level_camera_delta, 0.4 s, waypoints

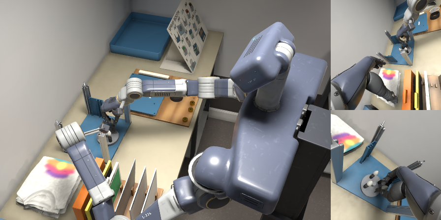R -235 1139 1034, 0 100 0, -96 0 29, 10, tips 15 33 124, 23 56 125, 7 59 126, -10 43 56, -22 42 51. L -296 973 746, 0 100 0, 37 0 -93, 96, tips 15 12 123, 21 -106 124, 4 -106 125, -13 -107 122, -28 -104 102. Base. Camera 2055, 0 72 69, 100 0 0

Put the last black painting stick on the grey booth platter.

R500514501500500501490t500509497i500498499m500492496r500500500l500500500 L500500500 B500500500
